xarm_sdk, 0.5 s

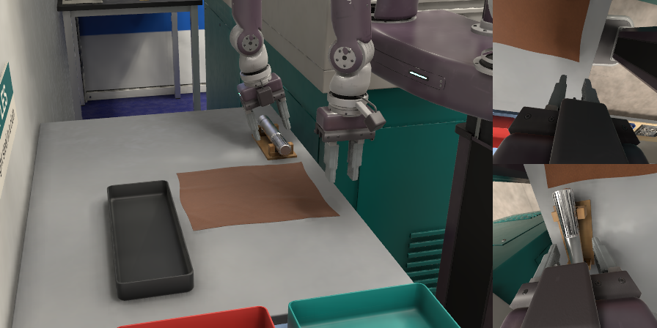R 221 -374 47, -26 4 -96, 96 -11 -27, 65. L 238 -8 99, 1 -1 -100, -99 14 -1, 32. Base. Camera 780 920 608, -33 -85 -42, -93 36 0
right.set_servo_cartesian([220.6, -373.9, 47.0, -164.5, -0.4, 83.4])
right.set_gripper_position(588)
left.set_servo_cartesian([237.6, -7.7, 99.4, -179.6, -0.3, -98.3])
left.set_gripper_position(290)
base.move(0.0, 0.0, 0.0)

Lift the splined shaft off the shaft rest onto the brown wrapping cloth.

right.set_servo_cartesian([217.0, -373.3, 32.3, -164.7, -0.1, 83.4])
left.set_servo_cartesian([237.7, -7.3, 99.3, -179.6, -0.2, -98.3])
base.move(0.0, -0.1, 0.0)
